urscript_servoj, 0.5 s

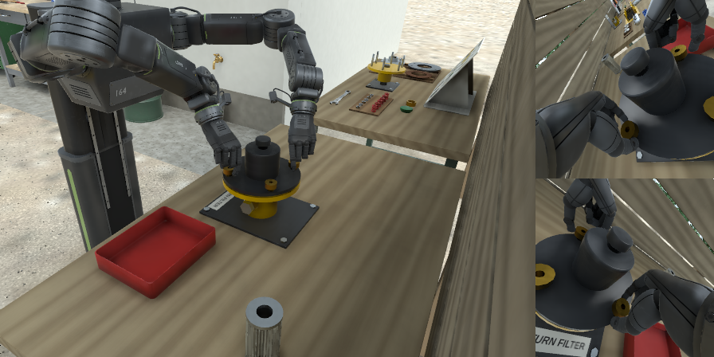R joints 111 20 -122 124 61 -78 127, 451 -53 136, 0 1 -100, 95 -30 -1, 19, tips 12 18 104, 13 61 105, 6 37 61, -8 34 53, -18 33 47. L joints 96 34 -107 88 105 -41 -17, 565 60 138, 0 3 -100, -42 91 2, 18, tips 12 -18 104, 13 -61 105, 6 -36 61, -8 -33 52, -18 -33 48. Torso joints 756. Base. Camera 906 -682 572, -42 75 -51, 86 51 4
servoj([1.9437, 0.3499, -2.1233, 2.1580, 1.0568, -1.3638, 2.2173]) # right
rq_move(196) # right
set_thumb([0.012, 0.018, 0.104]) # right
set_index([0.013, 0.061, 0.105]) # right
set_middle([0.006, 0.037, 0.061]) # right
set_ring([-0.008, 0.034, 0.053]) # right
set_little([-0.018, 0.033, 0.047]) # right
servoj([1.6751, 0.5902, -1.8762, 1.5435, 1.8356, -0.7197, -0.3025]) # left
rq_move(198) # left
set_thumb([0.012, -0.018, 0.104]) # left
set_index([0.013, -0.061, 0.105]) # left
set_middle([0.006, -0.036, 0.061]) # left
set_ring([-0.008, -0.033, 0.052]) # left
set_little([-0.018, -0.033, 0.048]) # left
set_torso([0.756])
set_base([0.000, 0.000, 0.0000])

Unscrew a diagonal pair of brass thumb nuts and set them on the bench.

servoj([2.1331, 0.0623, -2.2954, 1.9997, 1.4852, -1.3005, 2.6041]) # right
rq_move(255) # right
set_thumb([0.013, 0.027, 0.103]) # right
set_index([0.013, 0.052, 0.104]) # right
set_middle([0.006, 0.037, 0.062]) # right
set_ring([-0.008, 0.034, 0.055]) # right
set_little([-0.018, 0.032, 0.050]) # right
servoj([1.5436, 0.5149, -1.6904, 1.2875, 2.1319, -1.0472, -1.0401]) # left
rq_move(220) # left
set_thumb([0.013, -0.024, 0.105]) # left
set_index([0.013, -0.056, 0.105]) # left
set_ring([-0.008, -0.033, 0.056]) # left
set_little([-0.018, -0.033, 0.049]) # left
set_base([0.000, 0.000, 0.0001])
